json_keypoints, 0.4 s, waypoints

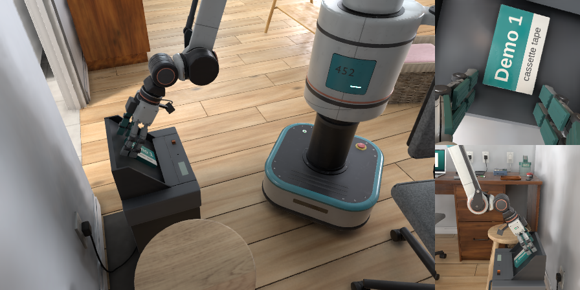R 572 -546 551, 39 -38 -84, 71 71 1, 88. Camera 1101 19 1181, -67 -33 -67, -43 90 -1
{"arm": {"points": [525.6, -499.9, 652.0, 533.6, -583.8, 550.9, 610.2, -507.3, 551.5]}}

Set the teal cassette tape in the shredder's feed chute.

{"arm": {"points": [525.6, -499.0, 655.9, 532.8, -584.3, 554.6, 612.1, -504.2, 555.5]}}
